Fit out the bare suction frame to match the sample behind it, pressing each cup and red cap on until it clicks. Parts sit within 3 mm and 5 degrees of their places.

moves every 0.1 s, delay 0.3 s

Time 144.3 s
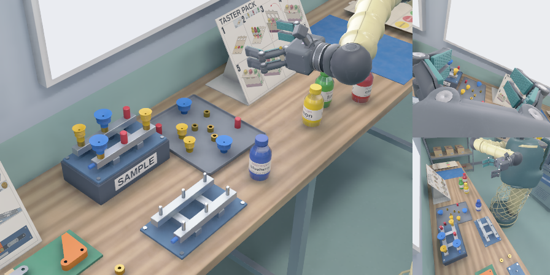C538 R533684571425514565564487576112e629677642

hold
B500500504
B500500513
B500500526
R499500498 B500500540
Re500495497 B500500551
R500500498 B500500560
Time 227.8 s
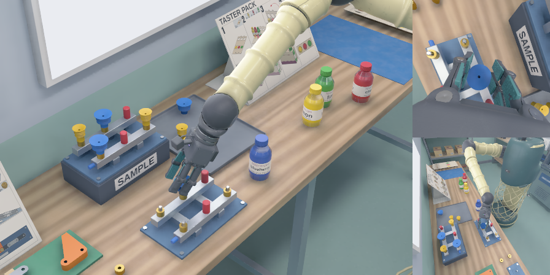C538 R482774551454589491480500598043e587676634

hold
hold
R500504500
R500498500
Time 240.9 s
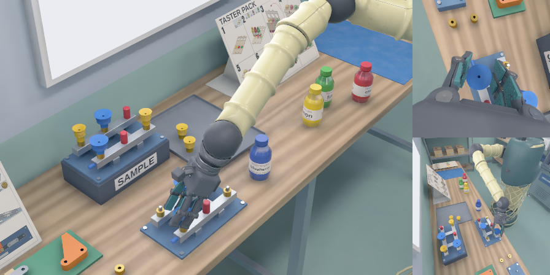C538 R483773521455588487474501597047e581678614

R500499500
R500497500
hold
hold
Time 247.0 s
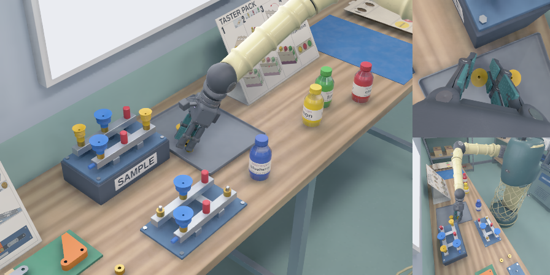C538 R485788614454589494486500599030e606686672

R509487480500499499500
R505493488
hold
hold
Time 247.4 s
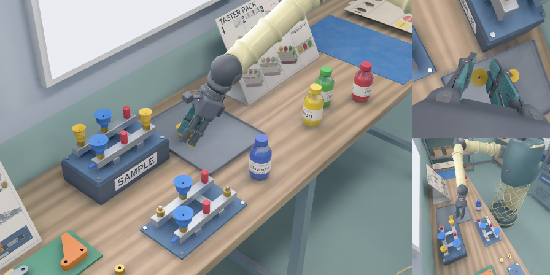C538 R488778607454589494486500599030e607678670

hold
R504495491
R509491479500499500500
R515486466
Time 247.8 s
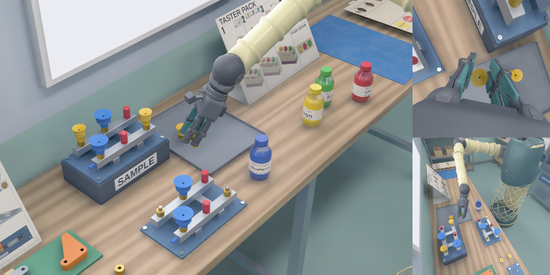C538 R489777604455589493485500599030e606677669

R519483457500499500500
R521483452500498500500
R521484451500498500500
R521485451500498500500
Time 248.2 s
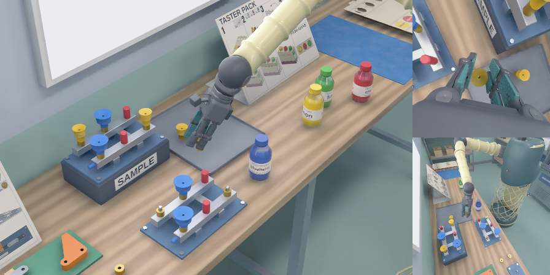C538 R494772593455589493484500599030e606673667

R521486451500498500500
R521489452
R519493456500499499500
R514504467
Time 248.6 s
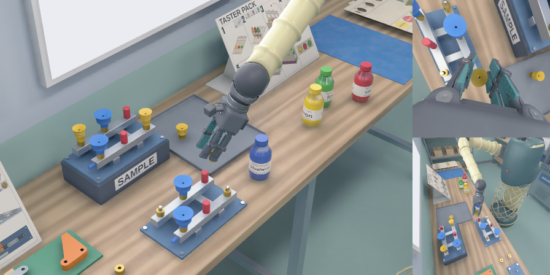C538 R503765572454589492481500598030e603664659

R509513479500499500500
R504514491
R502511497
R501506500
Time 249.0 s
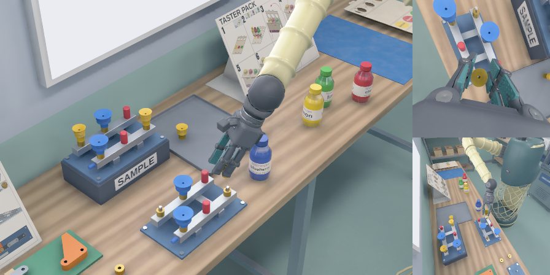C538 R510765555455589491480500598030e599660649

hold
hold
hold
hold
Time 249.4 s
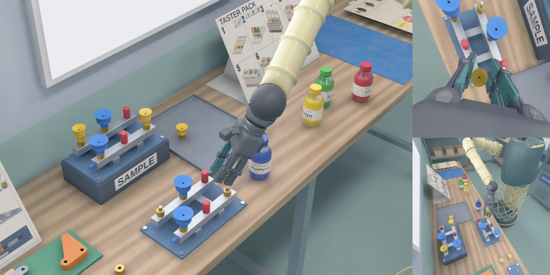C538 R511769553455589491479500598030e597662647

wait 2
R500502499
R500505499
R500507499
R500507499
R500506500
R500505500
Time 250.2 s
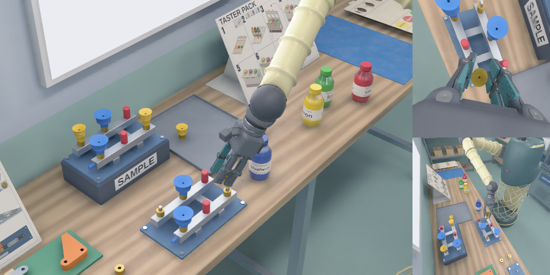C538 R511770553455589491479500598030e597663647

R500504500
hold
hold
hold
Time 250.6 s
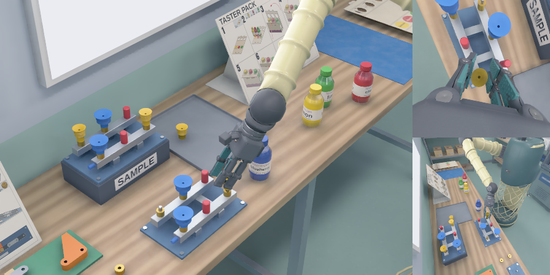C538 R511772553455589491479500598030e596664646

hold
hold
R500502500500500500490
R500504500
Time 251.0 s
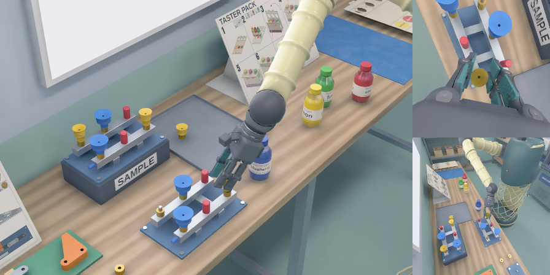C538 R511773553455589491479500598031e596665646

R500506500
R500506500
R501509500
R500511500
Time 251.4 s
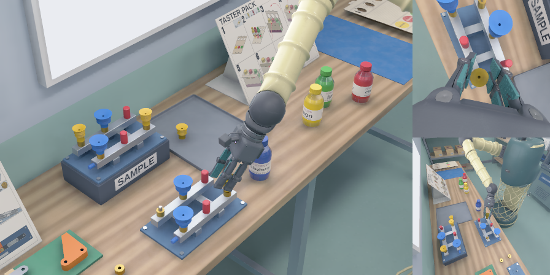C538 R511774553455589491479500598032e596665646

R500511500
hold
hold
R500504500
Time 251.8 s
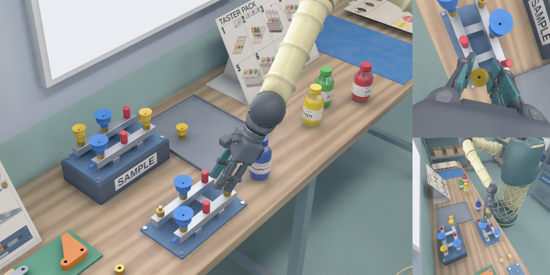C538 R511774553455589491479500598033e596665646

R500498500
R500497500
hold
hold
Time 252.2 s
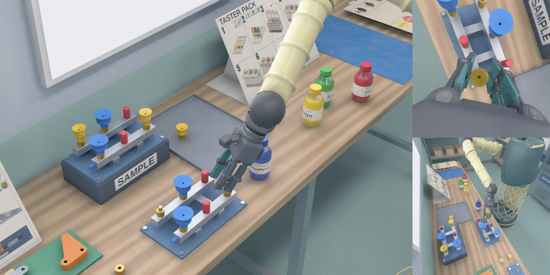C538 R511774553455589491479500598033e596665646

R500498500500500500517
R500499500
hold
hold
hold
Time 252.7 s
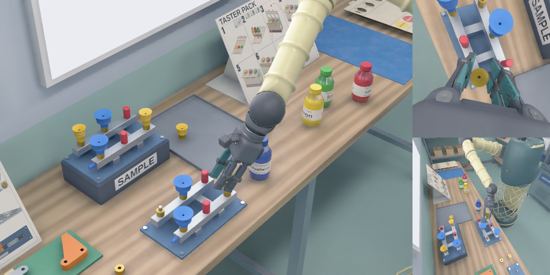C538 R511774553455589490479500598034e596665646

hold
hold
R500490500
R500477500
R499463504500501500500
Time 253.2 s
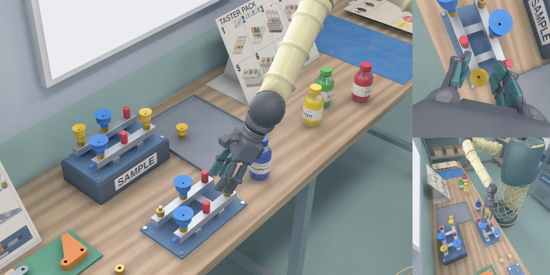C538 R511774553455589491479500598050e596665646

R496457511500502500503
R489464526500503500500
R482478540500504500500
R479495548500505500500
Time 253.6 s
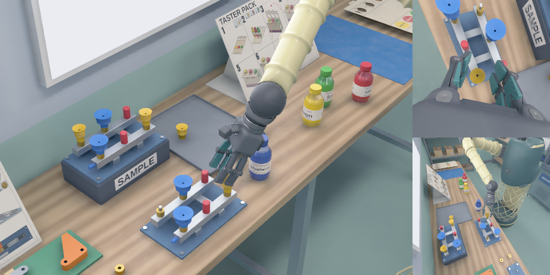C538 R511765554455589491480500598050e599660648

R479506550500506500500
R479511549500506500500
R479513548500505500500
R479514549500506501500
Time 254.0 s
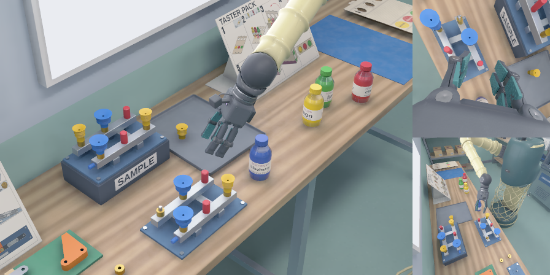C538 R504754570454589493486500599053e605657656

R479515548501506501500
R479515548501506501500
R480515548500506500500
R480515548500505500500
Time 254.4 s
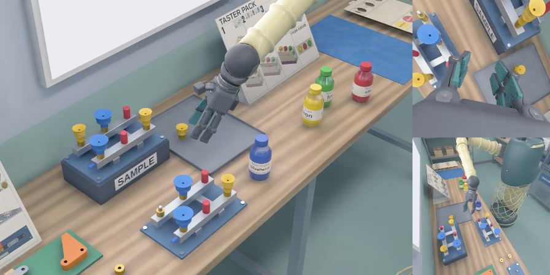C538 R495760591454589497494501600053e607663664

R480516548500505501500
R481519544500504501500
R483520538501503501500
R488522528
